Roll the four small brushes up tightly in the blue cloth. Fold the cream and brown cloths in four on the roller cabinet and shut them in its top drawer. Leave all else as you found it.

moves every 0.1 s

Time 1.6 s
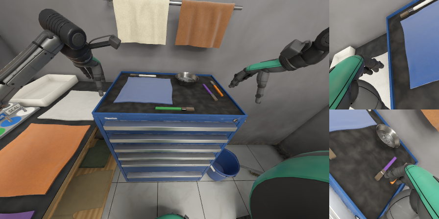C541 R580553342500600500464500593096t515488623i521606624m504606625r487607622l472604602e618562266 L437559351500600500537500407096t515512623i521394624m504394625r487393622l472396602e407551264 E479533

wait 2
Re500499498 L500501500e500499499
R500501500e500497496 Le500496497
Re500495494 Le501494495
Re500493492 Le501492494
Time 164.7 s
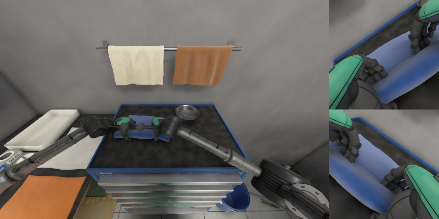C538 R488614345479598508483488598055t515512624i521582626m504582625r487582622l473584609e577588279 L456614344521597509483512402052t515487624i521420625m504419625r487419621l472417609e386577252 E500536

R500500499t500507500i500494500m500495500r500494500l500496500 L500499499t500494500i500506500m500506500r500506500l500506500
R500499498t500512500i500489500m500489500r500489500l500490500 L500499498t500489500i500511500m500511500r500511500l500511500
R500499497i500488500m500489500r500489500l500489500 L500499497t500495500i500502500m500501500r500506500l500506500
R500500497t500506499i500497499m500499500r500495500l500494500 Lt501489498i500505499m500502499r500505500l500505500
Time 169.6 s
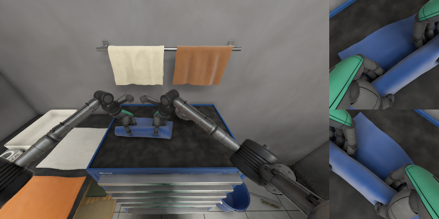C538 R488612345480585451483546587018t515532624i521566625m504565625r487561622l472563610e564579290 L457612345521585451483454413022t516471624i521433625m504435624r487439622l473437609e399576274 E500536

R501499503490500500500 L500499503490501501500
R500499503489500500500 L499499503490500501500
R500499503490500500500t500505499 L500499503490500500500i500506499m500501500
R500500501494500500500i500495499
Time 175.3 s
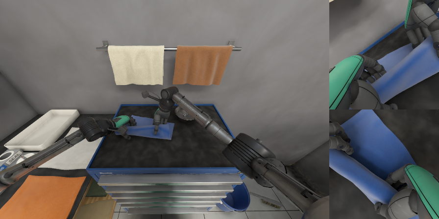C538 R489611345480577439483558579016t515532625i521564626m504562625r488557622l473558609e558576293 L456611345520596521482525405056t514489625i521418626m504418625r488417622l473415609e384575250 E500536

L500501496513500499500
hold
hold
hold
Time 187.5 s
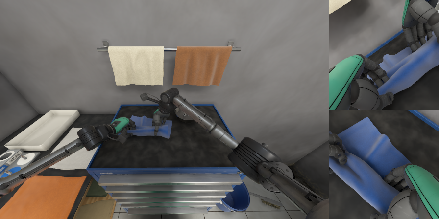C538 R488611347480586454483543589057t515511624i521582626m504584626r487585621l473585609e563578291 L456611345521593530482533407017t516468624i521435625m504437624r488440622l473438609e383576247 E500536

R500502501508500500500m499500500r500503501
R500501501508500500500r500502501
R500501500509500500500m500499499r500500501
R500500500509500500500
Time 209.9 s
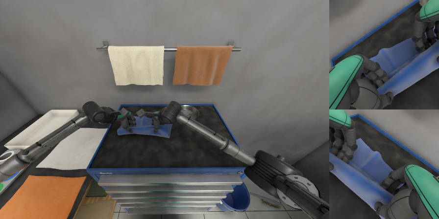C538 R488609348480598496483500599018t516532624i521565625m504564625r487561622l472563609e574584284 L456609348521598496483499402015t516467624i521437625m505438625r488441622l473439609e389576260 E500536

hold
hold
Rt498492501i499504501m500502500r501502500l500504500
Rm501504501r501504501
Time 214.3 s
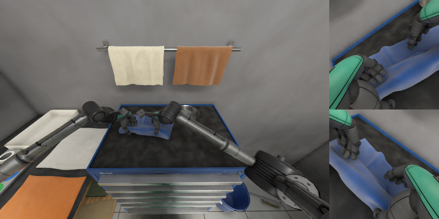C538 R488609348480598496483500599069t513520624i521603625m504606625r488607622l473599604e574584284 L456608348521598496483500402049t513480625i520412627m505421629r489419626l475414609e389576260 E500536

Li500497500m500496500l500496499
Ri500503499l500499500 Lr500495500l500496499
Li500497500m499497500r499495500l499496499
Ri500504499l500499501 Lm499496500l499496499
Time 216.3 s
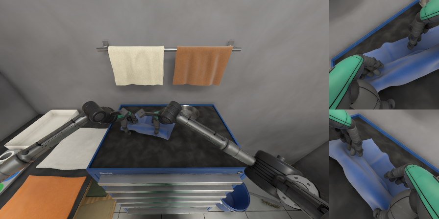C538 R488609348480598496483500599069t513520624i521604625m504606625r488607622l473601604e574584284 L456609348521598496483499402067t513480625i521394624m504403628r488398623l474403606e389576260 E500536

Li500502501m500497499r500496499l500499499
Lm500497499l500498499
Li500499500r499497499l500498499
Lm499497499
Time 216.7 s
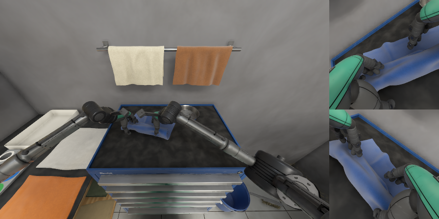C538 R488609348480598496483500599069t513520624i521604625m504606625r488607622l473601604e574584284 L456609348521598496483499402068t513480625i521396625m505400627r488395622l474406607e389576260 E500536

Lm499496499l500499499
hold
Lm500496499
Lm500496499l500499500
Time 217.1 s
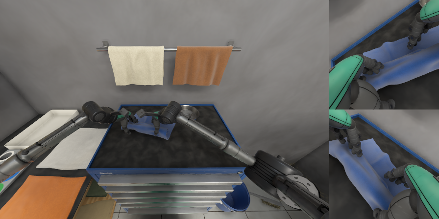C538 R488609348480598496483500599069t513520624i521604625m504606625r488607622l473601604e574584284 L456609348521598496483499402069t513481625i521396625m504397626r487393622l475408608e389576260 E500536

hold
hold
Ll499497499
Ll499496499
hold
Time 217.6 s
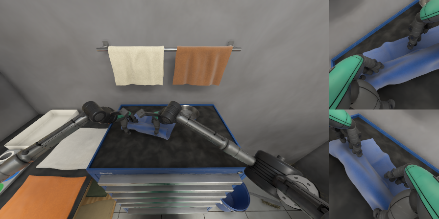C538 R488609348480598496483500599069t513520624i521604625m504606625r488607622l473601604e574584284 L456609348521598496483499402070t513481625i521396625m504396625r487393622l474405607e389576260 E500536

Ll500498499
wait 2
R500499500t501490500i500498500m500488500r500493500l500497502 Lt501509500i500502500m500510500r500508500l498501501
Rt502477500i500494501m500490500r500490500l499496502 L500499501t502523500i500505501m500509500r500511500l498497499
R500497500t502477501i500498501m500498500r500497500l499501500 L500497503499500501500t502526500i501500500m500502500r500505500l498493497
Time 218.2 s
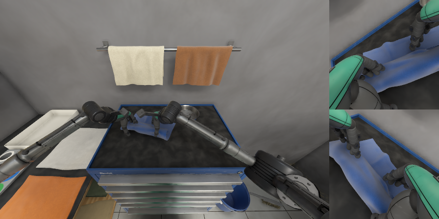C538 R488609348480598496483501599076t515506625i521597627m504596625r488599622l472597606e574584284 L456608348521598496483499402077t514495625i521403627m504404625r488402622l472404606e389576260 E500536

R501497500499500500500t501477498i500507498m500509500r500506500l499506497 L501496505t501523498i500493498m500492500r500495500l500492496
R501497501r500507500 L502496505499500501500m500491500r500494500l500493496
R501498501498500500500t500492498r500505500 L501497505499500500500m500493500r500494500
R500499501498500500500 L501498506499500500500m500495499
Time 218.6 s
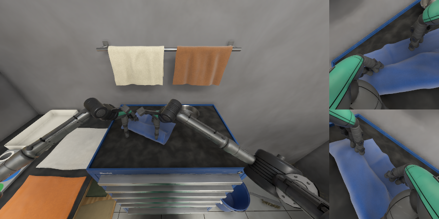C538 R489608348480598494483502598096t515488623i521606624m504606626r488607622l472604602e573584284 L456607350520598494483498402096t515512623i521394624m504395626r487394622l473397603e390576263 E500536

R500499501497500500500 L500499506499500500500
R500500501 L501499506499500500500
R500501500 L500499506499500500500
R500503500 L501500506499500500500m500501501
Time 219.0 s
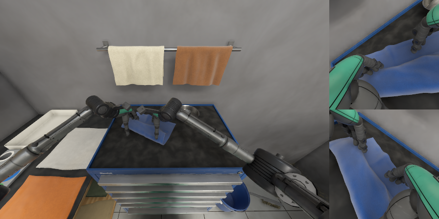C538 R489608348480598492483505598096t515487623i521606624m504606625r488607622l472604602e573583285 L457607352520598492482496402096t515512623i521394624m504392625r487394622l473397603e392576265 E500536

R501503500 L501500506499500500500
R501503500499500500500 L501501506
R500504500 L501502506499500500500m500501500
R500505500 L500504505
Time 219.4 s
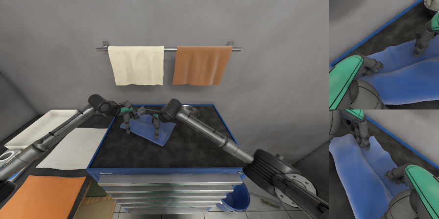C538 R489610348480597491483505598096t515487623i521606624m504606625r488607622l472604602e573584284 L457608355520597491483495402096t515512623i521394624m504394626r487393622l473397603e394576267 E500536

R500505500 L500504503
R500504500 L500505502
R500503499 L500506501
R500503499 L500506501
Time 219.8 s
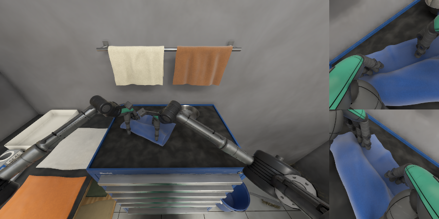C538 R489611348480598491483505598096t515487623i521606624m504606625r488607622l472604602e573584284 L457610356520598491482494402096t515512623i521394624m504394625r487393622l473397603e395577268 E500536

R500503500 L500506500
R500503500 L500506500
R500503500 L500506500
R500502500e502498501 L500505501
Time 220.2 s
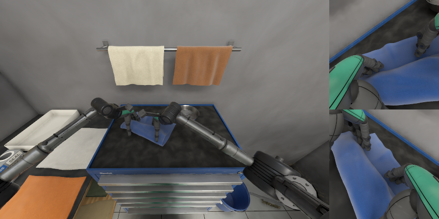C538 R489613348480597491483505598096t515487623i521606624m504606625r488607622l472604602e573585283 L457612356520598491482494402096t515512623i521394624m504394625r487393622l473397603e395578267 E500536

R500501500
L500501500
hold
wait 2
R500501500
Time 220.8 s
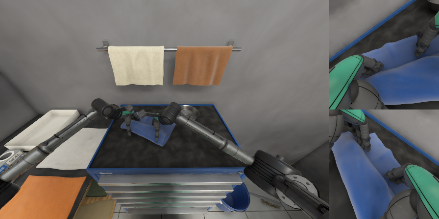C538 R489613348480598491483505598096t515487623i521606624m504606625r488607622l472604602e573584284 L457613356520598491482495402096t515512623i521394624m504394625r487393622l473397603e395578267 E500536

L500501500
R500502500
L501502500
R499502499 L501502500r500499499
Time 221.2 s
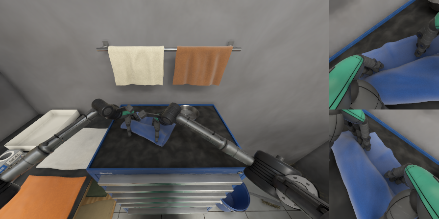C538 R489614348480598491483505598096t515487623i521606624m504606625r488607622l472604602e573584284 L457613356520598491482495402096t515512623i521394624m504394625r488393622l473397603e395578267 E500536

L501502499
R499502500 L500502499
hold
R500501500 L500501500r500501501
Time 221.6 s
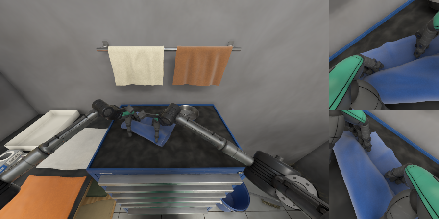C538 R488614348480598491483505598096t515487623i521606624m504606625r488607622l472604602e573585284 L457614356520598491482495402096t515512623i521394624m504394625r488392621l473397603e395579267 E500536

Rt500501500
R500501500
Rr500499499
hold
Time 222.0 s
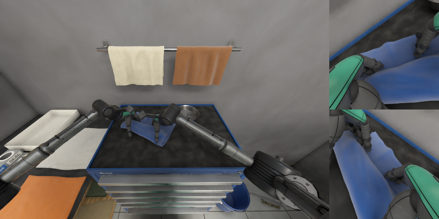C538 R488614348480598491483505598096t515488623i521606624m504606625r488607621l472604602e573585284 L457614356520598491482495402096t515512623i521394624m504394625r488392621l473397603e395579267 E500536

L500501499m499500500
R500501503 L500502498r500501500
R500501505 L500502496
R500501507r500501501 L500501494r500502501
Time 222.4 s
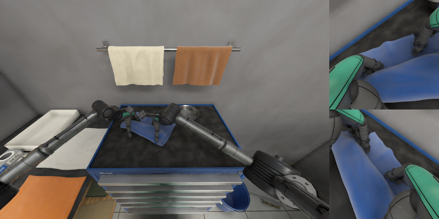C538 R488614349480598491483505598096t515487623i521606624m504606625r488606621l472604602e573584284 L457614355520598492483495402096t515512623i521394624m504393625r488392621l473397603e395579266 E500536

R500502507 L500501494
R501502507 L499502494m500501500
R501502507t501501500m499501500 L499502495
R501502507t501502500 L500502494r499503501
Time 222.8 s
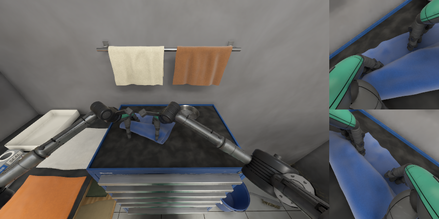C538 R488614352480598492483505598096t515488622i521606624m504606625r488607622l472604602e572584285 L457614353520598492483496402096t515512623i521394624m504393625r488392622l473397603e394578265 E500536

R500502507 L500502494
R501502507t500503500 L500502494
R501502506m499502499r499500499 L499502495m501501500r500503500
Rt500503501
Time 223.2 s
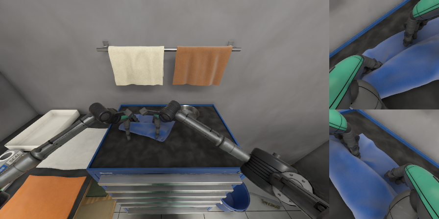C538 R489615354479598492482505598096t515490622i521606624m504606625r488607622l472604602e571583285 L457614351520598492483496402096t515512623i521394624m504393625r487394622l472397603e392578263 E500536

R500502502t501503501
Rm499502500 Lm500501501
Rt501502501 L501502499
Lr500501501
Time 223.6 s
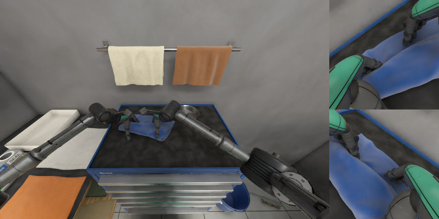C538 R489615354479597492482505598096t516492623i521606624m504607625r487607621l472604602e571583286 L457614351520598492483496402096t515512623i521394624m504393625r487394621l472397603e392578263 E500536

hold
Rt501500500m499501501r500500501 Li501500500m500502500
hold
hold
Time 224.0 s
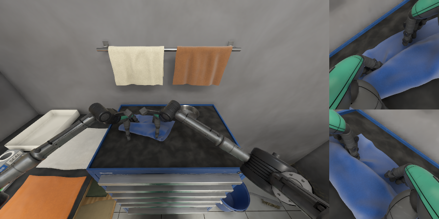C538 R489614355479597492482505598096t516491623i521606624m504606626r487607622l472604602e571583286 L457614351520598492483496402096t515512623i521395624m504394625r487394622l472397603e392578263 E500536

Rt500501500
hold
Lm499501500
Li500499500r500501500
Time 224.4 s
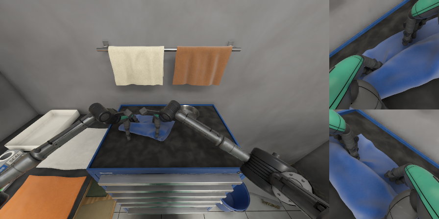C538 R489614355479598492482505598096t515492623i521606624m504606626r487607622l472604602e571583286 L457614351520598492483496402096t515512623i521395624m504394625r487394622l472397603e392578263 E500536

Rm500502499
hold
Lm500501501r500500501
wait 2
Rm500501500r500500499
Lr500501500
hold
Rm499500500r500499500 Lm500501500
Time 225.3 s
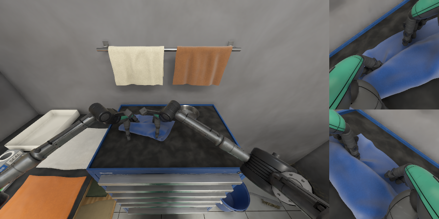C538 R489615355479597492483505598096t516492623i521606624m504607625r488607621l472604602e571583286 L457614351520598492483496402096t515512623i522394624m504394625r488393622l472397603e392578263 E500536

hold
hold
Rm499500501 Lr500501500
Rr500500501
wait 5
Rt501500500
hold
hold
hold
Rm500500499
hold
hold
hold
Rt500501500r499500500
Rm499500501
hold
Lm500500499
Lm500500499
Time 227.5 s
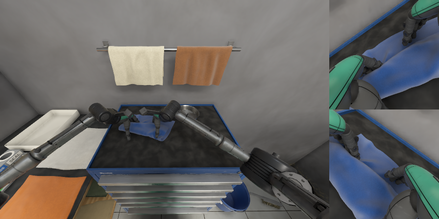C538 R489614355479598492482505598096t516492623i521606624m504606625r487607622l472604602e571583286 L457614351520598492483496402096t515512623i522394624m504394625r488393621l472397603e392578263 E500536

Rt500501501 Lm500501500
Lm500500501
hold
Rt500501500
Rt501501500i500499500r500500499
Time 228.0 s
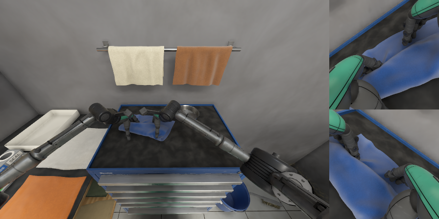C538 R489614355479598492482505598096t515492624i521606624m504606625r487607622l472604602e571583286 L457614351520598492483496402096t515512623i522394624m504393625r488393621l472397603e392578263 E500536

Rt504495499i501502499
Ri501493502 Lm500501500
hold
Rt501495499
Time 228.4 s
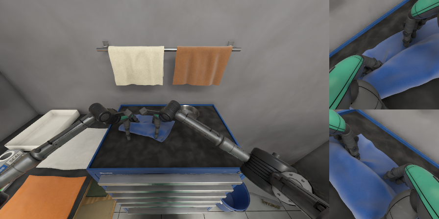C538 R489615355479598492483505598096t519487623i522600626m504606625r487607621l472604602e571583286 L457614351520598492483496402096t515512623i522394624m504394625r488393621l472397603e392578263 E500536

Rt500495498i500493501
Rt500494497i500493501
Rt499494497i500493501 Lm500501501r499501501
Ri500493501
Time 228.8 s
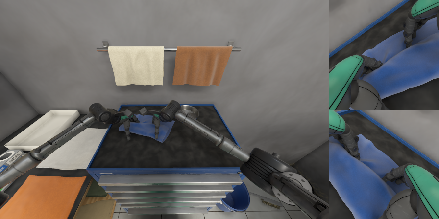C538 R489615355479598492483504598096t519479619i522592627m504606625r487607621l472604602e571583286 L457614351520598492483496402096t515512623i522394624m504394625r487393622l472397603e392578263 E500536

Ri500493501
Rt500499500i500493500
hold
Ri500497500 Lr500501500
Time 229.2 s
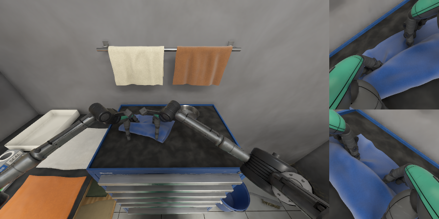C538 R489615355479598492483504598096t518478619i522584627m504606625r487607621l472604602e571583286 L457614351520598492483496402096t515512623i522394624m504394626r487393622l472397603e392578263 E500536

Ri499496500
hold
Li500502501
hold
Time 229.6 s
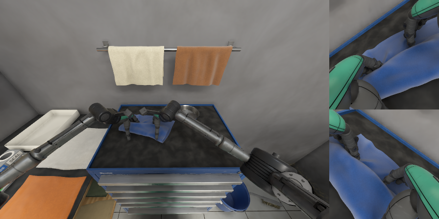C538 R489615355479598492483504598096t518477619i521580627m504606625r487607621l472604602e571583286 L457614351520598492483496402096t515512623i522394624m504394626r487393622l472397603e392578263 E500536

Ri500499500 Li500501500
Li500498499
hold
Li500497499
hold
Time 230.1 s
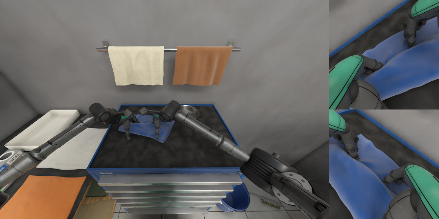C538 R489615355479598492483504598096t519477619i521580627m504606625r487607621l472604602e571583286 L457614351520598492483496402096t515512623i521396625m504394626r487393622l472397603e392578263 E500536

Li500497499
hold
hold
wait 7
Li500501500
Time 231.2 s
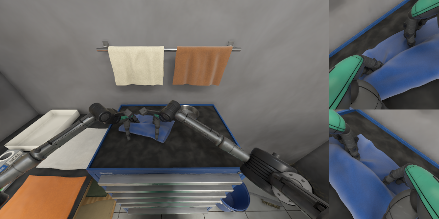C538 R489615355479598492483504598096t519477619i521580627m504606625r487607621l472604602e571583286 L457614351520598492483496402096t515512623i521393624m504394626r487393622l472397603e392578263 E500536

Li500498499
Li500507502
hold
hold
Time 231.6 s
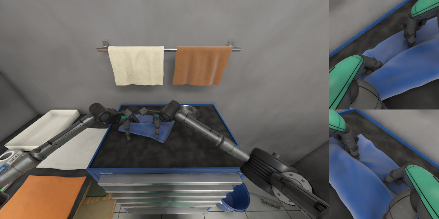C538 R489615355479598492483504598096t519477619i521580627m504606625r487607621l472604602e571583286 L457614351520598492483496402096t515512623i521398625m504394626r487393622l472396603e392578263 E500536

Li500507502
Li500507501
Li500506501
hold
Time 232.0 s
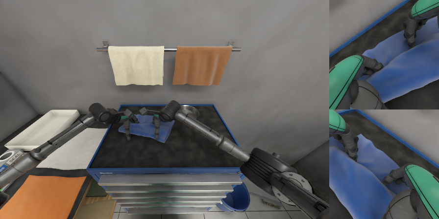C538 R489615355479598492483504598096t519477619i521580627m504606625r487607621l472604602e571583286 L457614351520598492483496402096t515512623i522405627m504394626r487393622l472396603e392578263 E500536

Li500505501
hold
hold
hold
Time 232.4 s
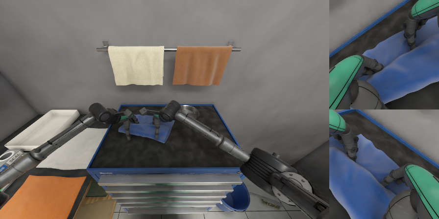C538 R489615355479598492483504598096t519477619i521580627m504606625r487607621l472604602e571583285 L457614351520598492483496402096t515512623i522407627m504394626r487393622l472396603e392578263 E500536

hold
Ri500493500
Ri502495500
Ri501495500
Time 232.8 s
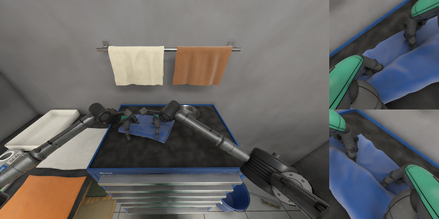C538 R489615355479598492483504598096t519477619i522575628m504606625r487607621l472604602e571583285 L457614351520598492483496402096t515512623i522407627m504394626r487394622l472396603e392578263 E500536

Ri501495500
hold
Ri500495500
Ri500495499
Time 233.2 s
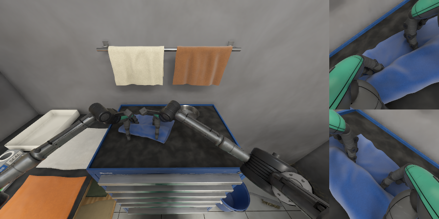C538 R489615355479598492483504598096t519477619i522570628m504606625r487607621l472604602e571583286 L457614351520598492483496402096t515512623i522408627m504394626r487393622l472396603e392578263 E500536

Ri499495499
Ri499495499
hold
Ri500496500
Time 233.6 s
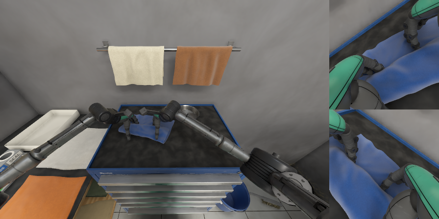C538 R489615355479598492483504598093t518478619i521565627m504606625r487607621l472604602e571583286 L457614351520598492483496402096t515512623i522408627m504394626r487393622l472396603e392578263 E500536

Ri500496500
Ri500496499
Ri500494499
hold
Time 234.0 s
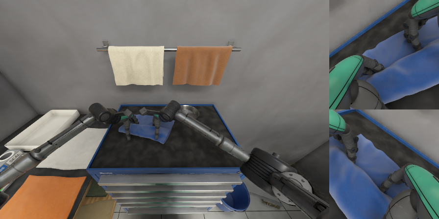C538 R489615355479598492483504598091t518477619i521560626m504606625r487607621l472604602e571583286 L457614351520598492483496402096t515512623i522408627m504394626r487393622l472396603e392578263 E500536

hold
Li500497499
Li500507501
Li500507501
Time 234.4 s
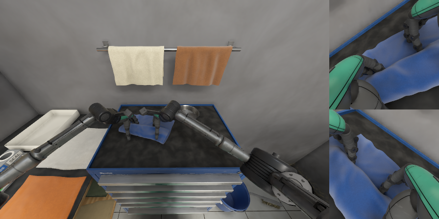C538 R489615355479598492483504598090t518477619i521558626m504606625r487607621l472604602e571583286 L457614351520598492483496402096t515512623i522409628m504394626r487393622l472396603e392578263 E500536

hold
Li500506500
hold
Li500505500
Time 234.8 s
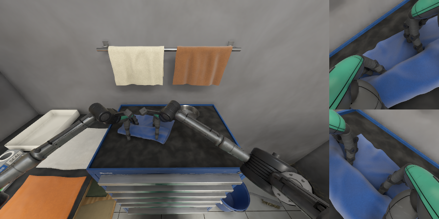C538 R489615355479598492483504598090t518477619i521558626m504606625r487607621l472604602e571583286 L457614351520598492483496402093t515512623i522415628m504394626r487394622l472396603e392578263 E500536

Li500505500
Li500505500
hold
Li500504500
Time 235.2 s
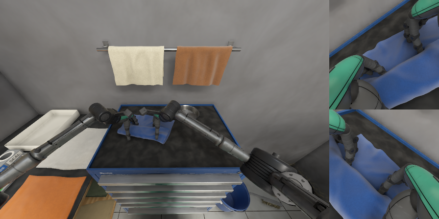C538 R489615355479598492483504598090t518477619i521558626m504607625r487607621l472604602e571583286 L457614351520598492483496402091t515512623i522419628m504394626r487394622l472396603e392578263 E500536

hold
hold
hold
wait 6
R501500500t497518506i500534501m500491500r500491501l501495503 L500501500i499474496m500501499l500499500
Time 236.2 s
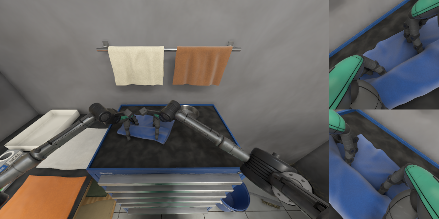C538 R489615355479598492483504598090t518477619i521558626m504606625r487607621l472604602e571583286 L457614351520598492483496402090t515512623i522420628m504394626r487394622l472396603e392578263 E500536

R501499499499501499500t497513505i500545499m500495500r500495501l500499500 L501500500498500500500i499470494
R501498497t497510504i499536499m500498500r500499501l500501499
R500498496i499518497r500504500 L501499500i500493498
R501499496i500507498m500503500r500504500l501500500 L501498499i500501501m500500501r500500499
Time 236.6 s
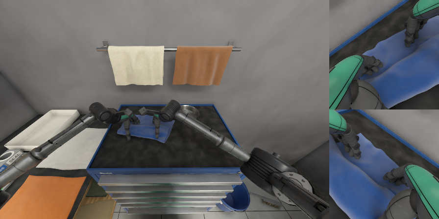C538 R489614353480598491483505598096t515489623i521601626m504603625r487604622l472604602e571583285 L457614350520598491483494402096t515512623i521391622m504394625r487394622l472396602e393578263 E500536

R500499496m500503500l501499501 Li500504502
R500500495t500499500 L501499498
R500500495l500501500 L501500498
R500500495t500499500i500503499 L502500498r500500501
